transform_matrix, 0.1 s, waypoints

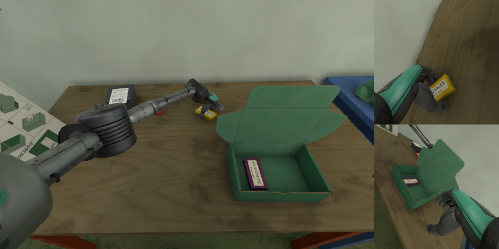R 382 -380 951, 15 15 -98, 69 69 21, 60, tips 15 9 125, 21 85 125, 4 84 125, -12 85 121, -27 87 109. L 700 93 795, 9 15 -98, -89 45 -2, 67, tips 15 -6 124, 21 -87 125, 4 -88 125, -13 -88 122, -27 -90 109. Base. Head 15 42. Camera 119 21 1333, 66 19 -73, 26 -97 -2
right matrix: -0.710 0.688 0.150 0.382 0.705 0.693 0.151 -0.380 0.000 0.213 -0.977 0.951; gripper: 0.060; thumb: 0.015 0.009 0.125; index: 0.021 0.085 0.125; middle: 0.004 0.084 0.125; ring: -0.012 0.085 0.121; little: -0.027 0.087 0.109
left matrix: -0.437 -0.895 0.094 0.700 -0.882 0.446 0.153 0.093 -0.179 -0.016 -0.984 0.795; gripper: 0.067; thumb: 0.015 -0.006 0.124; index: 0.021 -0.087 0.125; middle: 0.004 -0.088 0.125; ring: -0.013 -0.088 0.122; little: -0.027 -0.090 0.109
base: 0.000 0.000 0.000
head: 0.262 0.734

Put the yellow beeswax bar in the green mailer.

right index: 0.021 0.084 0.125; little: -0.027 0.088 0.109
left matrix: -0.436 -0.895 0.095 0.700 -0.882 0.446 0.154 0.094 -0.180 -0.017 -0.984 0.791; thumb: 0.015 -0.005 0.124; index: 0.021 -0.088 0.125
head: 0.259 0.733
